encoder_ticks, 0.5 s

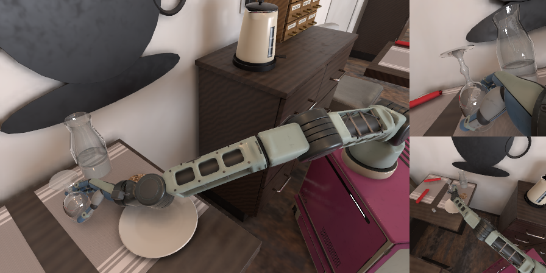R joints -29 70 -31 45 97 -18 3, 1275 186 39, 81 40 -42, 52 -83 22, 71, tips 13 -2 104, 18 80 105, 3 82 105, -10 82 102, -24 82 89. Camera 975 586 585, -6 -77 -64, -100 7 1
1721,2848,1700,2563,3149,1845,2077,71,13,-2,104,18,80,105,3,82,105,-10,82,102,-24,82,89

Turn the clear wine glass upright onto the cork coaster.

1720,2848,1700,2564,3149,1845,2078,53,13,8,104,18,72,105,3,72,105,-10,72,102,-23,73,91
